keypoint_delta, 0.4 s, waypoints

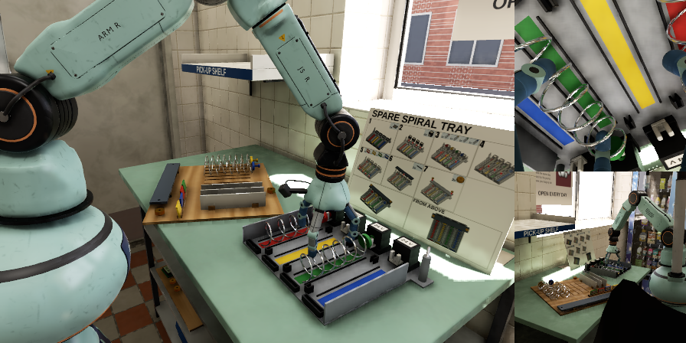R 142 390 621, -3 100 6, 50 -4 86, 108, tips 0 -54 148, 60 35 146, -52 34 147. Base. Camera 451, 0 35 94, 100 0 0

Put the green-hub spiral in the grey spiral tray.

R506465492503503529485496498t500515499i500500500m511489501 B500500500
